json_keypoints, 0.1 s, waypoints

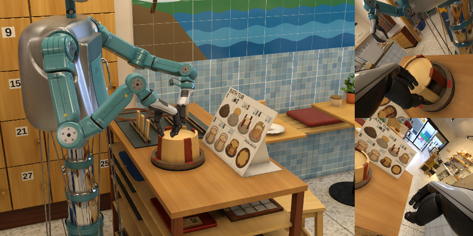R 404 -265 263, 0 1 -100, 99 14 0, 19, tips 15 30 125, 21 64 126, 4 64 125. L 449 172 159, 2 3 -100, 14 99 3, 28, tips 15 -25 125, 21 -68 126, 4 -68 126. Base. Camera 507 -1808 864, -4 94 -33, 100 4 -1
{"right": {"points": [404.0, -265.5, 382.7, 384.8, -267.6, 262.6, 423.9, -261.9, 262.8], "thumb": [15.3, 29.5, 124.5], "index": [20.7, 64.0, 125.7], "middle": [4.0, 63.9, 125.0]}, "left": {"points": [446.1, 168.4, 279.0, 452.1, 195.2, 159.8, 445.4, 148.1, 158.3], "thumb": [15.4, -25.5, 124.8], "index": [21.0, -68.1, 125.7], "middle": [4.3, -68.0, 125.6]}, "base": [0.0, 0.0, 0.000]}

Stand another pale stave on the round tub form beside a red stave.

{"right": {"points": [403.9, -264.7, 383.1, 384.7, -267.4, 263.1, 423.4, -261.7, 263.2], "thumb": [15.3, 29.4, 124.5], "index": [20.7, 64.1, 125.7], "middle": [4.1, 64.7, 126.0]}, "left": {"points": [476.7, 229.6, 293.2, 472.4, 257.9, 174.1, 481.7, 209.0, 172.5], "thumb": [15.6, -24.0, 124.8], "index": [21.0, -69.1, 125.7], "middle": [4.3, -68.9, 125.6]}, "base": [0.0, -0.2, 0.000]}
